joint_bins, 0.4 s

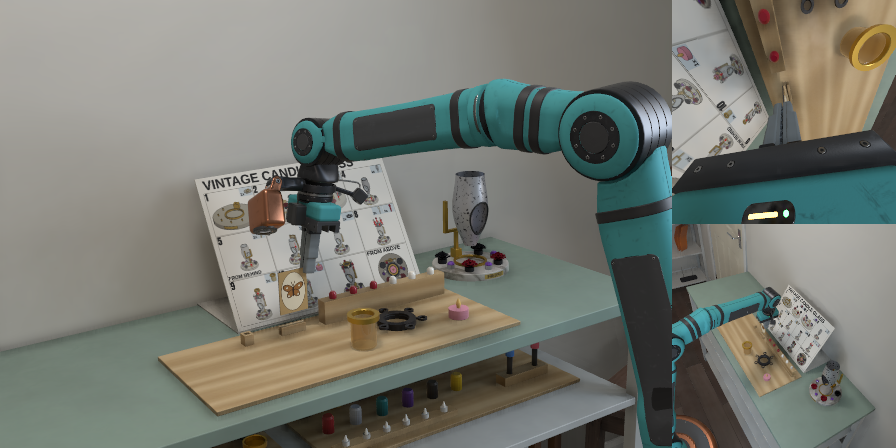R joints -26 11 90 10 75 -77, 692 351 925, -3 17 -98, -98 -19 -1, 1. Camera -759 833 1424, 90 -34 -27, -36 -93 -4

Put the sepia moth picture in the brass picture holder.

154 136 97 129 159 89 0
